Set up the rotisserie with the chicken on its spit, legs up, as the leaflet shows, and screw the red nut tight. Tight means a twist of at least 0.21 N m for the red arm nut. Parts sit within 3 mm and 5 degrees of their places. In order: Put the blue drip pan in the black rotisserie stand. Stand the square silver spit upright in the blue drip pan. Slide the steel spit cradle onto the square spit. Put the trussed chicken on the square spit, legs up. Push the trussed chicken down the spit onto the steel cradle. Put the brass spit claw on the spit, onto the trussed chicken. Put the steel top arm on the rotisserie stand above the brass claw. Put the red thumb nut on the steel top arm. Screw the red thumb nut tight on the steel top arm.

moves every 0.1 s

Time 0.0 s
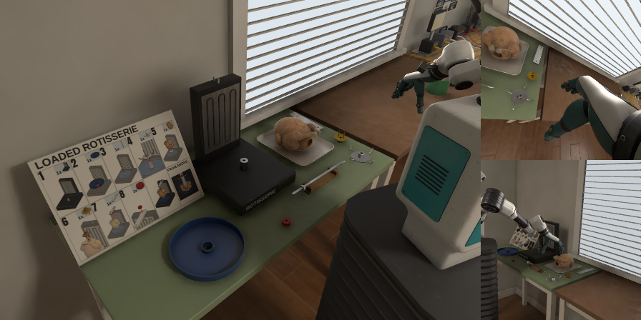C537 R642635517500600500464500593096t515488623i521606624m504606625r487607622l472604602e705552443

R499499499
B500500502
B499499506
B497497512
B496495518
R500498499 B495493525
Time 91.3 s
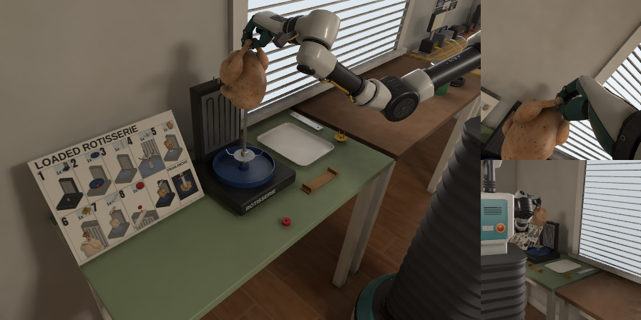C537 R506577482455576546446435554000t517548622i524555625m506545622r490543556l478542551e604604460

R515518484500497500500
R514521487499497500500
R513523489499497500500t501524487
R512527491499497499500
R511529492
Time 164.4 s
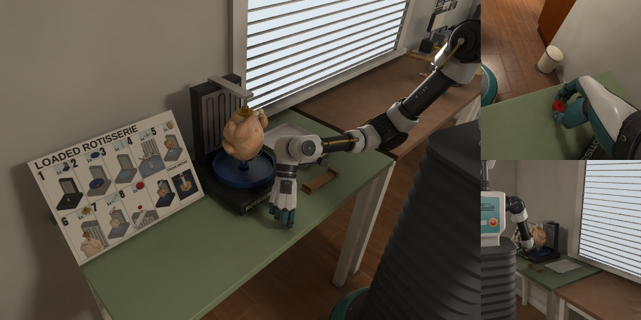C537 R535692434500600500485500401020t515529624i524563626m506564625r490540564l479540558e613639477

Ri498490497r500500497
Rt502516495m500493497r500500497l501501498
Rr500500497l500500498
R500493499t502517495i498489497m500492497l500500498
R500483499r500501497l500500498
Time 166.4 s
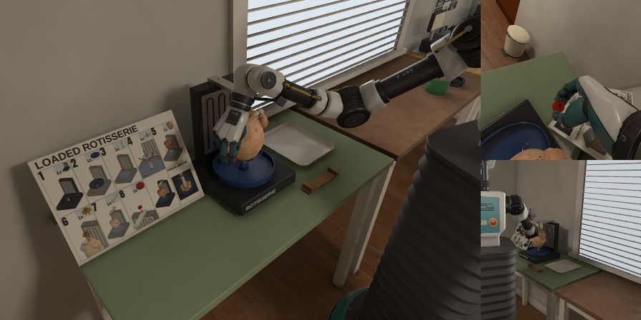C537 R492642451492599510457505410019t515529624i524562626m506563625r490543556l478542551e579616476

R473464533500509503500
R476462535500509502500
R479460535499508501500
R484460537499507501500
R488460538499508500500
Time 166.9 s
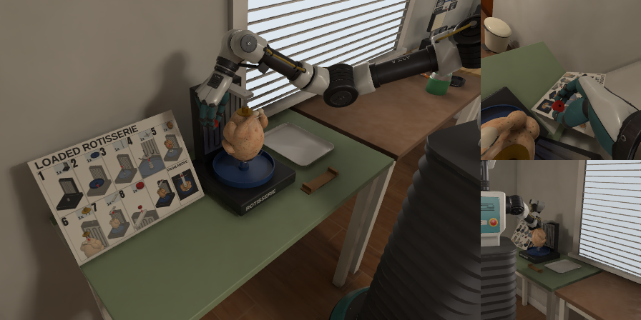C537 R480624469491599510444503417019t515529624i524562626m506563625r490543556l478542551e570601480

R492459540498508499500
R496460540497507498500
R501462543497507498500
R505466544496508497500
R509472545496508497500
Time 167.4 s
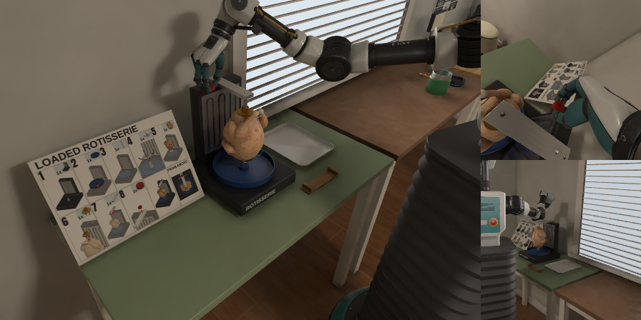C537 R478606490496600505434501425019t515529624i524562626m506564625r490543556l478542551e565583486

R511479546496508497500
R511488539497506497500
R510494529498505498500
R507498515
R505499506
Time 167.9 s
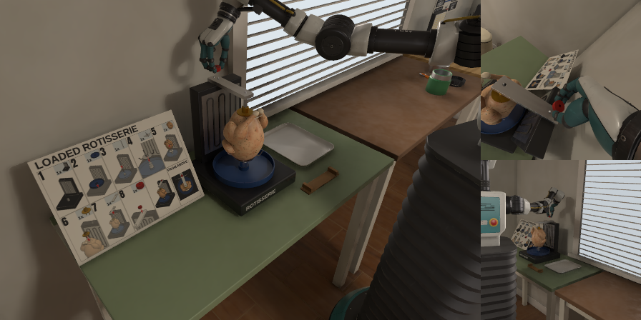C537 R481601508500600500427500432019t515529624i524562626m506564625r490543556l478542551e565572491

hold
hold
R503498499500501500500
hold
hold
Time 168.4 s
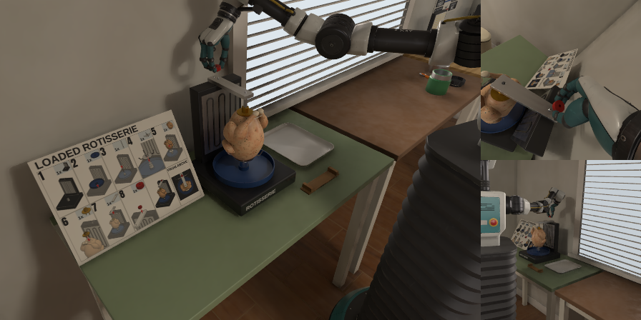C537 R481601508500600500426500433019t515529624i524562626m506564625r490543556l478542551e565572491

R504498498
hold
hold
R505503499
R506508499
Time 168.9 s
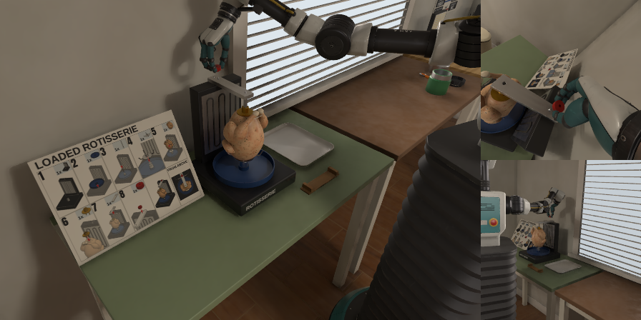C537 R481601508500600500426500432019t515529624i524562626m506564625r490543556l478542551e566573492

R507511499
R506510499
R505507499
R504505499499502501500
R503502499500512501500
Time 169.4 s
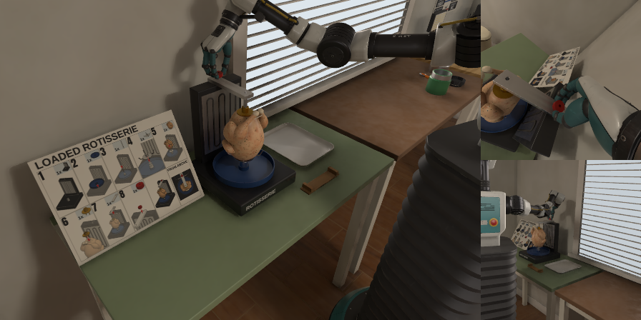C537 R482606508500600500426500433019t515529624i524562626m506564625r490543556l478542551e569580495

R503501499500523500500
R503499499500529500500
R503499499500534500500
R503499500500541500500m499489495
R503499500500547499500
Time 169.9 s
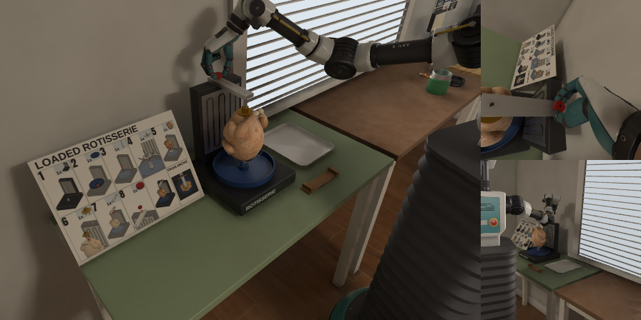C537 R482607508499600500402500478018t514530624i524562626m506564625r490543556l478542551e577593503

R503499500500551499500
R503499500500554500500
R503499500500556500500
R504499500500556499500
R504499500501556499500
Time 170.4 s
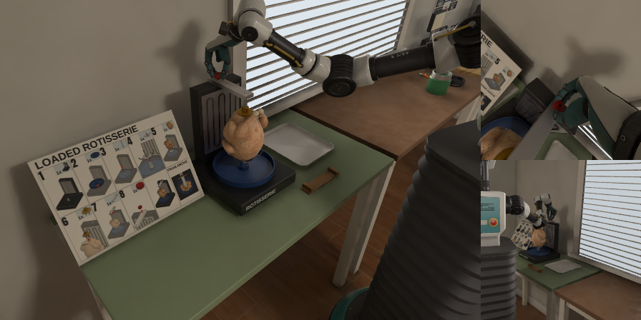C537 R482607508499600498423500564018t516530624i524562626m506564625r490543556l478542551e571599486

R504498499501551499500
R505498499501533499500t501519494i498487495m500490496
hold
R505498499501503499500
R505498499
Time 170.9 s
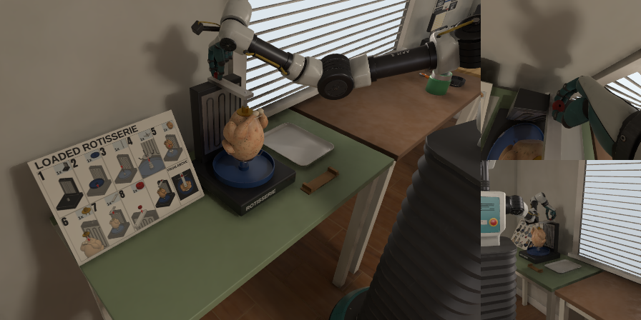C537 R482607508499600500461500592018t517530624i525562625m506564624r490543556l478542551e565593474

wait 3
Rt499519494
hold
hold
R504499499t500509497i498494498m500495498
R504500500t501500500i500499500m500499500
Rt500498500i500502500m500502500
R503501500t500496500i500504500m500504500
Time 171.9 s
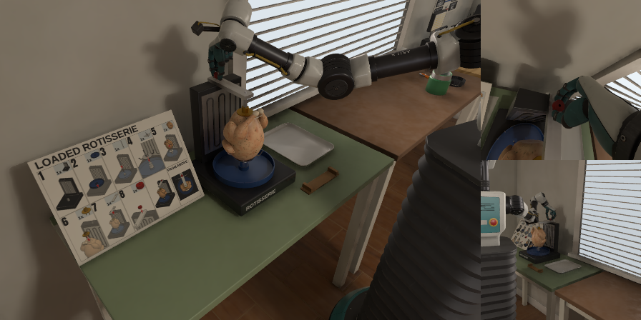C537 R482607508499600500462500592021t517528624i525564626m506565625r490543556l478542551e565593474

Rt499490500i500512499m500511500r500499502l500499501
Rt498486500i500515499m500513500r500498504l500498504
Rt499490500i500511499m500508500r500499503l500499503
Rt499496500i499504500r500499506l501499505
Rl501499504
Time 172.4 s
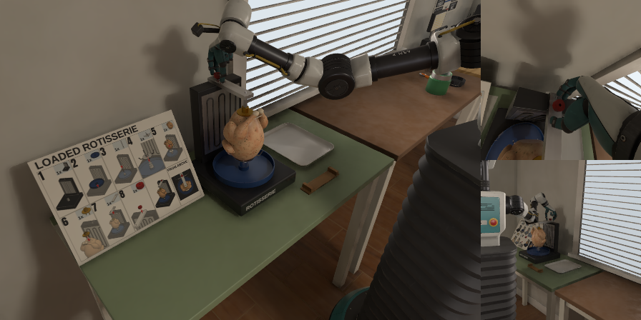C537 R482608508500600500462500592047t515516624i525579625m506578625r490541560l478540555e565593473

Rr500499505l501499504
Rr500500502
R504497499i500499500r500500502l500500502
Rl500500501
R503498500
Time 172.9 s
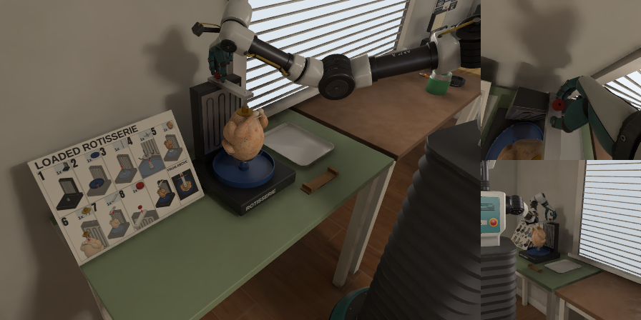C537 R483607508500600500462500592046t515516624i524577625m506577625r490540565l479539560e565594474

hold
hold
hold
R500497504500499500500
R497496509500498500500
R492496510500497500500
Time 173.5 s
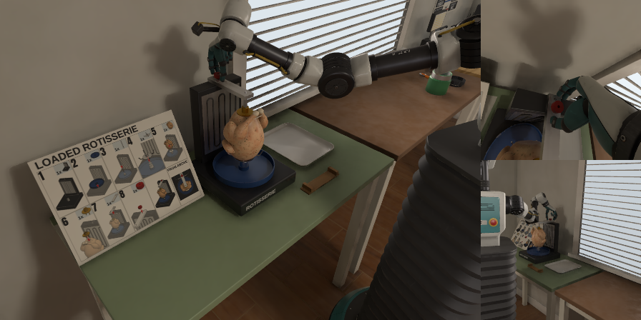C537 R482607510500600500461500592046t515516624i524577625m506577625r490541566l479539560e565592474

R488497507500496500500
R488497506
R490498508500497501500t501505500
R495498511500497501500t501508500
R499498514501497501500t501511500
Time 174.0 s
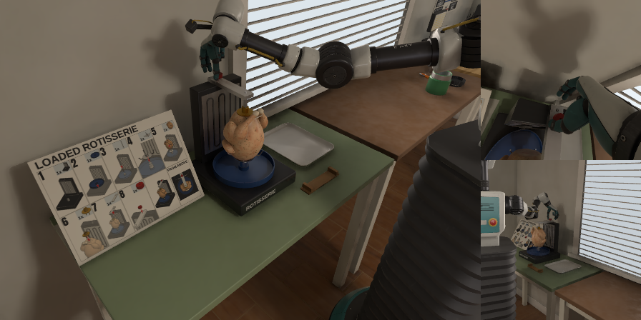C537 R476607513500600499455501589054t517508625i524577625m506577625r490541566l479539560e562585473

R505498515501497500500t498513499
R510499514501497500500t495514499
R514498510500497500500t491512499
R517498506501497500500
R518498501501496499500t484507499
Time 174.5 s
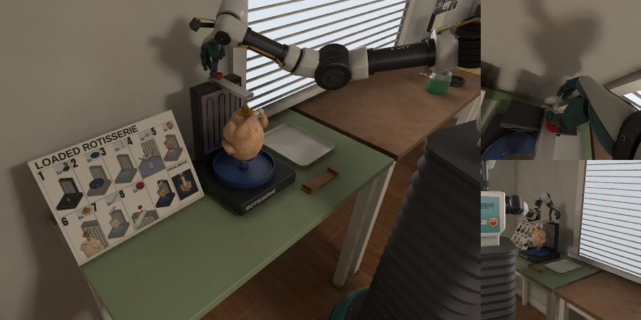C537 R478607517499600500452500588036t526527623i524577625m506577625r490541566l479539560e564589478

R517499494500496499500t483497500
R511499487500496500500t489492500
R504498485500496500500t495492501
R497499485500496500500t503493501
R493499488500497500500t506494501
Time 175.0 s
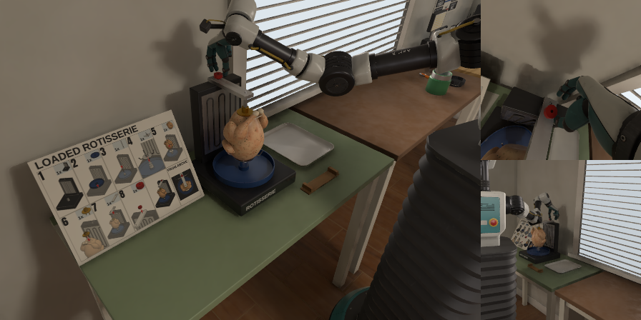C537 R482607513500600500446500584043t508520624i524577625m506577625r490541566l479539560e567594480

R491499492500497500500t508496501
R489498497500497500500t508499501
R489498501500497500500t508503500
R489498505500497501500t507506500
R493498510500498501500t505509500
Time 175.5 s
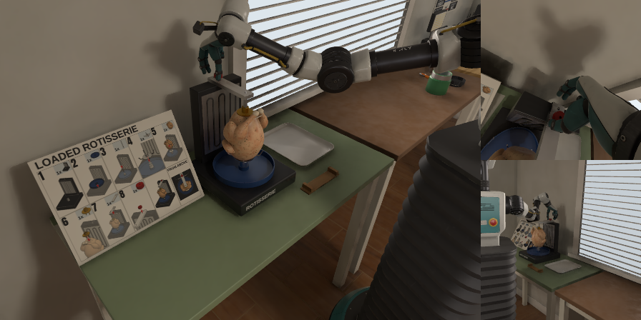C537 R476607511500600499441501581052t517510625i524577625m506577625r490541566l479539560e564589476

R498498513501498501500t502510500
R504497514501497500500t499510499
R508498513501497500500t495509499
R513497511500497500500t493507499
R516498508500497500500t488504500
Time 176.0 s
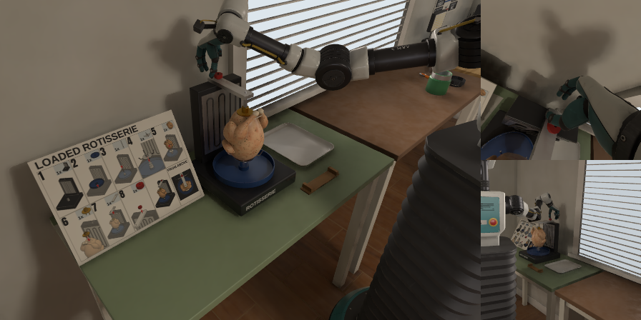C537 R475607516500600500438500578039t527524623i524577625m506577625r490541566l479539560e565589479

R518498502500497500500t486497500
R517500495501496500500t487490501
R512500488501496500500t489486501
R506500485500496499500t494485502
R499499484500497499500t497489501
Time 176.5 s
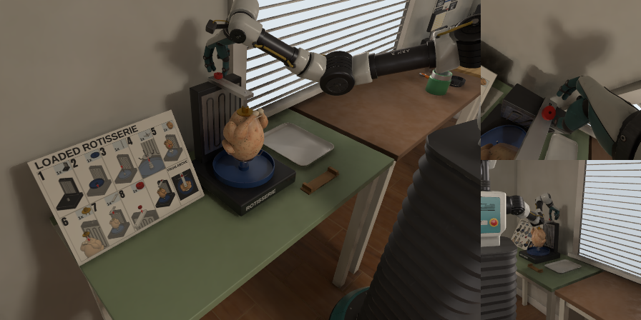C537 R481607514500600500434500575044t510518623i524577625m506577625r490541566l479539560e569596483

R495498487500497500500t503497501
R492498492500497500500t505501500
R490498497500497500500t505503500
R490498501500497501500t506505500
R490498504500497501500t504507500
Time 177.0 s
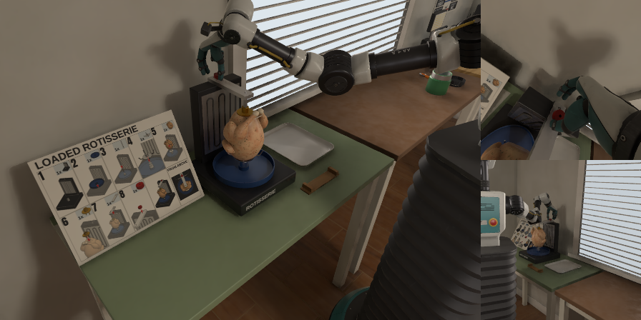C537 R477607510500600500430500571053t514510624i524577625m506577625r490541566l479539560e566593479

R492498509500497501500t503509500
R496498512500497500500t501512500
R502498514501497500500t498513499
R507498514501497500500t495511499
R512498512501497500500
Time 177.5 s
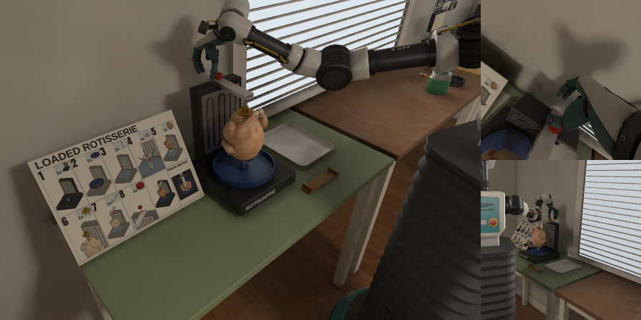C537 R474607514500600500426500567042t525520624i524577625m506577625r490541566l479539560e565589480

R516498509500497500500t490503500
R517499502500497500500t488496500
R516500495500496500500t489490501
R512500488500496500500t492487501
R507499485500496500500t496486501
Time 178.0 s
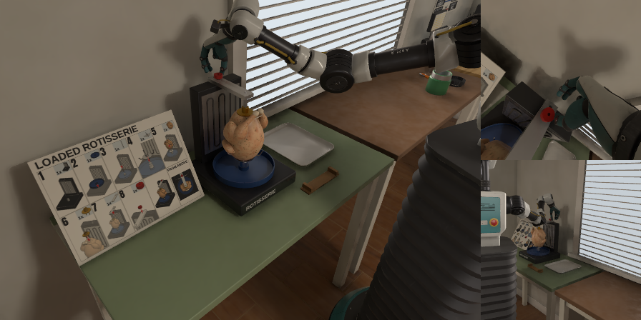C537 R480607515500600500422500563040t510522623i524577625m506577625r490541566l479539560e570596487

R501498486501497500500t500491501
R497498488500497500500t503494501
R493498491500497500500t505499501
R491498494500497500500t506502500
R490498498500497500500t506505500
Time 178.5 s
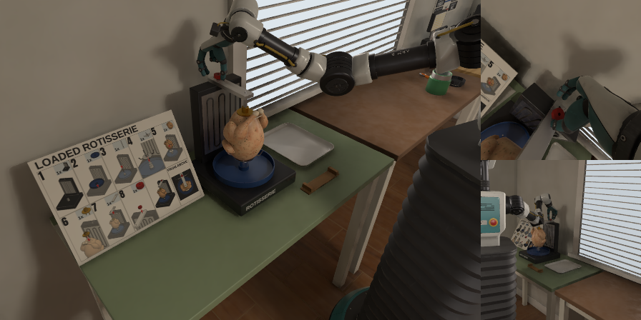C537 R477608510500600500419500559052t512510625i524577625m506577625r490541566l479539560e568595483

R489498502500497500500t505507500
R491498507500497501500t504510500
R495498511500497501500t501512499
R500498514t498513499
R505498514501497500500t495510499
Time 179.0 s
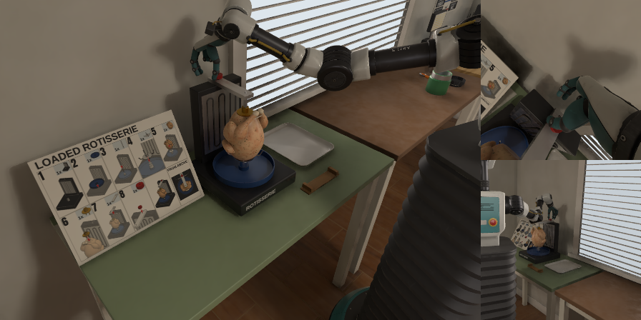C537 R473608511500600499416500555048t524514624i524577625m506577625r490541566l479539560e566590482

R510498513501497500500t492509499
R514498511501497500500
R513499507t488497500
Rt487490501
Rt490487502
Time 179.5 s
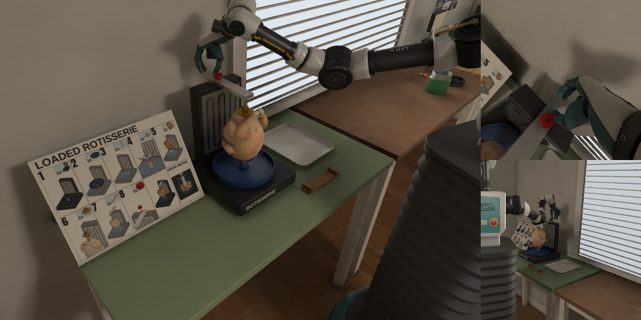C537 R476607516500600500415500552035t514527622i524577625m506577625r490541566l479539560e569593487

Rt494487501
Rt502494501
Rt505496501
Rt508497501
R506498498500499500500t509497501
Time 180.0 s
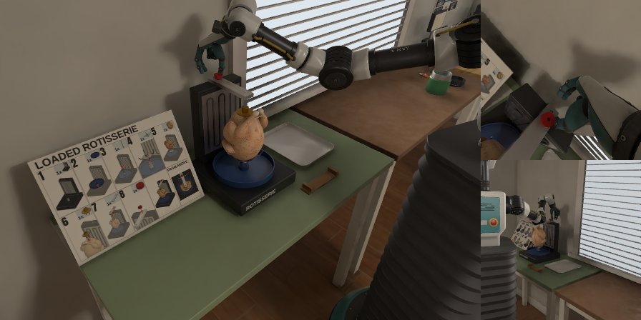C537 R476608516500600500414500552045t509517624i524577625m506577625r490541566l479539560e569593487

R510498494500498500500t509497501
R511498490500497500500t508497500
R509498487500497500500t507497500
R504498485500497500500t508498500
R499498485500497500500
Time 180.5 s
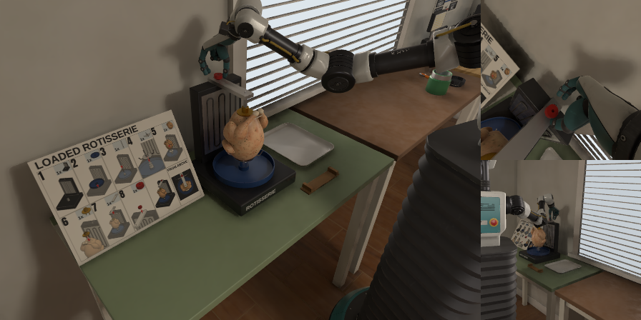C537 R480608512500600501412500547049t515514624i524577625m506577625r490541566l479539560e572597490

R494498487499497500500
R491498491499497500500t503503500
R490499496500497500500t499503500
R490498500500497501500t497504500
R492498504500497501500t496503500
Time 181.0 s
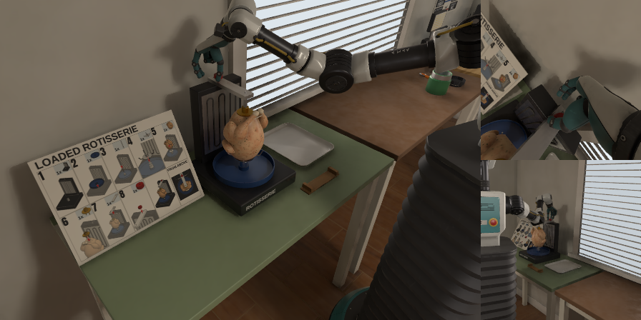C537 R475608508500600500409501542049t520514624i524577625m506577625r490541566l479539560e568594484

R495497509t495504500
R499498512501498500500t494505500
R502498514501497500500t492506500
R507498515501496500500t489506499
R512498514501496500500
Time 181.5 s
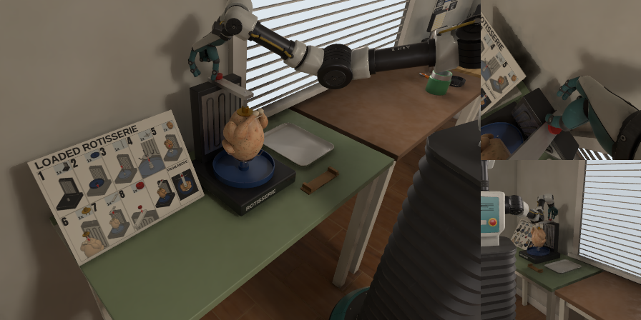C537 R472608511500600499407500538044t526518624i524577625m506577625r490541566l479539560e567591485

R517499511501497500500
R519500506500496500500t483493501
R519501497500496500500t481485501
R514501488500496500500t488481502
R507498484500496500500t498490501
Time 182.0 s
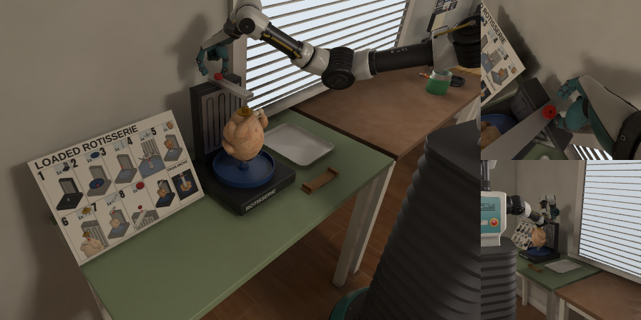C537 R479608513499600500406499533044t506518623i524577625m506577625r490541566l479539560e573596493

R500498484500496500500t507497501
R495499486500497500500t509501501
R492499491500497500500t507502500
R490498495500497500500t505504500
R489498499500497500500t504506500
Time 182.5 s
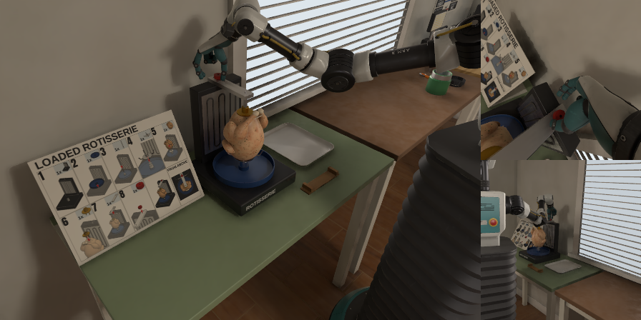C537 R476608507500600500404500528053t514510625i524577625m506577625r490541566l479539560e571595489

R490498503500497500500t503509499
R491498507500497500500t500511499
R495498512501497501500t498512499
R501498514501497501500t495510499
R507498515501497500500t492508499
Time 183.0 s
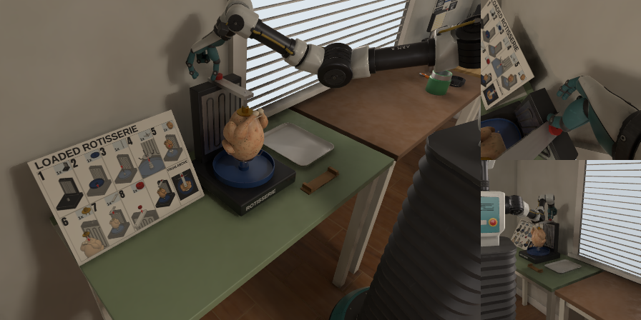C537 R472608509500600500403500523041t524521624i524577625m506577625r490541566l479539560e568590486

R512498514500497500500t490502500
R516499509500497500500t487495501
R518500503501497500500t488489502
R516500495500496500500t492484502
R513499489500496500500t498484502
